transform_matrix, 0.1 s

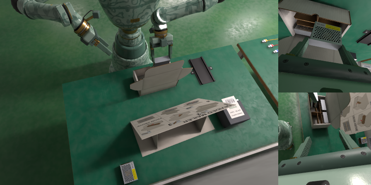R 450 -216 1098, 34 59 -74, 89 4 44, 80. L 475 60 962, 52 -2 -86, 1 100 -1, 85. Base. Camera 988 -237 1737, -40 14 -90, 28 96 3
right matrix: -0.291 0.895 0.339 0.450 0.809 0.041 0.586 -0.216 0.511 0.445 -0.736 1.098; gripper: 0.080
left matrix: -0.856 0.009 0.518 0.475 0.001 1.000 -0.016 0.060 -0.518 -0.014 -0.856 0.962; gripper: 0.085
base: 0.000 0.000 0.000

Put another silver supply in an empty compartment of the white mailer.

right matrix: -0.292 0.895 0.337 0.449 0.808 0.042 0.588 -0.216 0.512 0.443 -0.736 1.098
left matrix: -0.857 0.008 0.516 0.474 -0.001 1.000 -0.016 0.059 -0.516 -0.014 -0.856 0.963; gripper: 0.070
